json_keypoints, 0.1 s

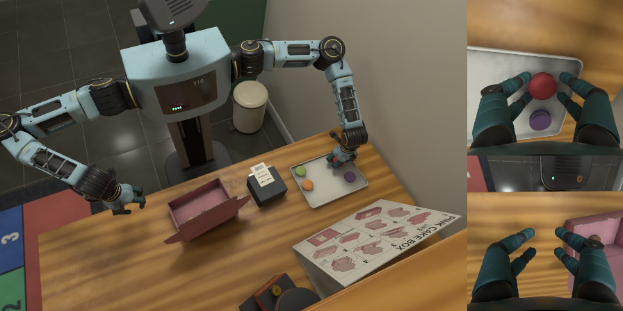R 340 -287 941, 0 14 -99, 0 99 14, 29, tips 18 -23 131, 19 23 132, -19 23 131, -19 -23 132. L 413 529 814, -2 18 -98, -13 98 18, 41, tips 19 29 131, 19 -29 131, -19 -28 131, -19 28 131. Base. Camera 701 -85 1795, -42 18 -89, 37 93 2
{"right": {"points": [340.6, -303.5, 1060.1, 340.4, -311.7, 937.9, 340.2, -262.9, 944.5], "thumb": [18.4, -23.0, 131.0], "index": [18.6, 22.5, 131.5], "middle": [-18.6, 22.8, 131.3], "ring": [-18.6, -23.0, 131.6]}, "left": {"points": [416.1, 508.2, 932.4, 409.2, 559.2, 819.8, 417.3, 499.4, 808.9], "thumb": [19.0, 28.8, 130.7], "index": [18.6, -28.8, 131.2], "middle": [-18.6, -28.5, 130.9], "ring": [-18.6, 28.4, 131.4]}, "base": [0.0, 0.0, 0.000]}

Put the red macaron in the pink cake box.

{"right": {"points": [340.7, -303.4, 1060.1, 340.5, -311.3, 937.9, 340.3, -262.9, 944.5], "index": [18.6, 22.6, 131.5], "middle": [-18.6, 22.7, 131.2], "ring": [-18.6, -23.1, 131.5]}, "left": {"points": [416.1, 508.2, 932.5, 409.9, 554.8, 819.1, 416.9, 503.9, 809.8], "thumb": [19.0, 24.9, 130.7], "index": [18.6, -23.8, 131.2], "middle": [-18.6, -23.6, 130.9], "ring": [-18.6, 22.5, 131.4]}, "base": [0.0, -0.1, 0.000]}
